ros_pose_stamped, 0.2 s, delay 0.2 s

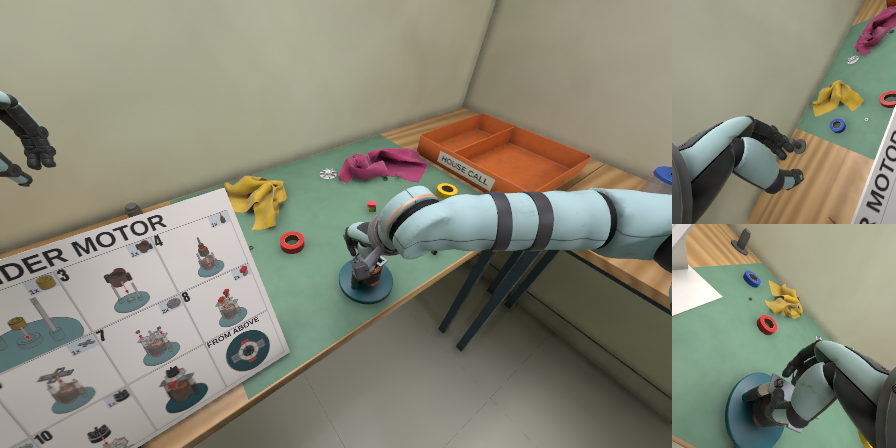R 503 -91 93, 1 -1 -100, 93 37 0, 10, tips 14 23 90, 14 55 92, 5 37 63. L 483 307 327, 0 0 -100, -99 -12 0, 23, tips 13 -22 104, 20 -57 105, 5 -57 106. Base. Camera 175 -9 506, 72 -8 -69, -10 -100 2
right_pose: {position: {x: 0.5029, y: -0.0907, z: 0.0934}, orientation: {x: 0.559, y: 0.829, z: -0.002, w: 0.005}}
right_gripper: {position: 0.0100}
right_thumb: {thumb_x: 0.0139, thumb_y: 0.0234, thumb_z: 0.0902}
right_index: {index_x: 0.0143, index_y: 0.0554, index_z: 0.0920}
right_middle: {middle_x: 0.0055, middle_y: 0.0367, middle_z: 0.0627}
left_pose: {position: {x: 0.4832, y: 0.3065, z: 0.3274}, orientation: {x: -0.748, y: 0.663, z: 0.001, w: 0.001}}
left_gripper: {position: 0.0227}
left_thumb: {thumb_x: 0.0128, thumb_y: -0.0217, thumb_z: 0.1041}
left_index: {index_x: 0.0201, index_y: -0.0570, index_z: 0.1051}
left_middle: {middle_x: 0.0049, middle_y: -0.0570, middle_z: 0.1056}
base: {forward: 0.0000, left: 0.0000, turn_left: 0.000}

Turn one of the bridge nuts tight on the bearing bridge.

right_pose: {position: {x: 0.5043, y: -0.0899, z: 0.0931}, orientation: {x: 0.548, y: 0.836, z: 0.004, w: 0.002}}
right_gripper: {position: 0.0104}
right_thumb: {thumb_x: 0.0141, thumb_y: 0.0228, thumb_z: 0.0902}
right_index: {index_x: 0.0136, index_y: 0.0548, index_z: 0.0916}
right_middle: {middle_x: 0.0054, middle_y: 0.0365, middle_z: 0.0627}
left_pose: {position: {x: 0.4836, y: 0.3073, z: 0.3269}, orientation: {x: -0.749, y: 0.663, z: 0.001, w: 0.000}}
left_gripper: {position: 0.0226}
left_index: {index_x: 0.0200, index_y: -0.0569, index_z: 0.1050}
left_middle: {middle_x: 0.0049, middle_y: -0.0571, middle_z: 0.1055}
base: {forward: 0.0000, left: 0.0001, turn_left: 0.000}
